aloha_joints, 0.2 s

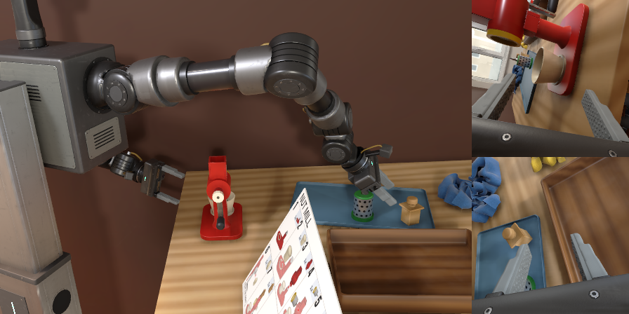R joints -2 103 -42 98 -22 -30 171, 377 -795 175, 40 -57 -72, -92 -28 -28, 51. L joints 60 11 -125 96 24 -2 -28, 354 -157 79, 1 -97 -24, -11 23 -97, 84. Torso joints 822. Base. Camera -780 -957 769, 82 42 -40, 44 -90 -4
[1.045, 0.192, -2.187, 1.681, 0.414, -0.038, -0.482, 0.76, -0.043, 1.806, -0.727, 1.704, -0.387, -0.522, 2.981, 0.46, 0.822, 0.000, 0.000, 0.000]

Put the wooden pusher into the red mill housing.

[1.045, 0.192, -2.187, 1.683, 0.414, -0.039, -0.484, 0.76, -0.018, 1.604, -0.453, 1.502, -0.607, -0.515, 2.698, 0.46, 0.822, 0.000, 0.000, 0.000]
